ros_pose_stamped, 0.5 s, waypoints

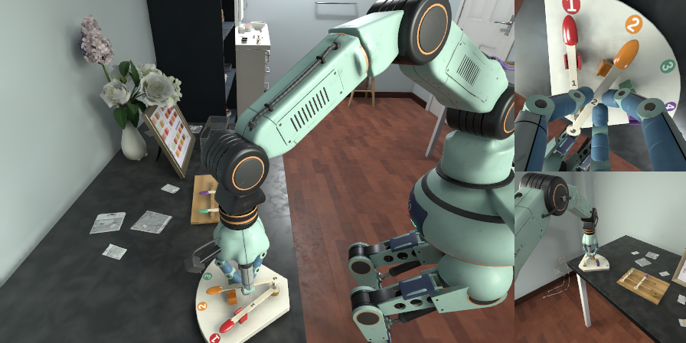R 441 415 799, -4 -2 -100, 43 -90 0, 9, tips 0 -17 147, 9 5 147, -9 5 147. Base. Camera 348 760 1256, 17 -83 -53, -98 -21 1
pose: {position: {x: 0.4409, y: 0.4145, z: 0.7990}, orientation: {x: 0.975, y: 0.220, z: -0.019, w: 0.004}}
gripper: {position: 0.0093}
thumb: {thumb_x: 0.0000, thumb_y: -0.0169, thumb_z: 0.1473}
index: {index_x: 0.0088, index_y: 0.0054, index_z: 0.1467}
middle: {middle_x: -0.0094, middle_y: 0.0054, middle_z: 0.1472}
base: {forward: 0.0000, left: 0.0000, turn_left: 0.000}

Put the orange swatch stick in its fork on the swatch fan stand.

pose: {position: {x: 0.4408, y: 0.4145, z: 0.7875}, orientation: {x: 0.974, y: 0.224, z: -0.018, w: 0.008}}
gripper: {position: 0.0053}
thumb: {thumb_x: 0.0000, thumb_y: -0.0123, thumb_z: 0.1454}
index: {index_x: 0.0088, index_y: 0.0028, index_z: 0.1461}
middle: {middle_x: -0.0103, middle_y: 0.0032, middle_z: 0.1470}
base: {forward: -0.0002, left: 0.0000, turn_left: 0.000}
